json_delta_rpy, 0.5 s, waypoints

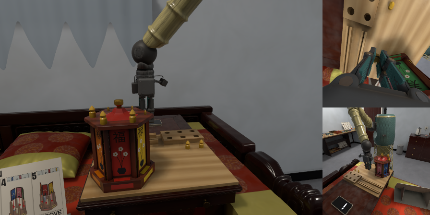R 804 -152 374, 0 0 -100, -92 40 0, 13. Base. Camera 166 191 599, 82 -52 -25, -54 -84 -1

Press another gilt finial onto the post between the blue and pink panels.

{"arm": {"position": {"x": 15.7, "y": 106.2, "z": 94.2}, "rotation": {"roll": 0.1, "pitch": -0.1, "yaw": 0.0}, "grip": 0.08}}
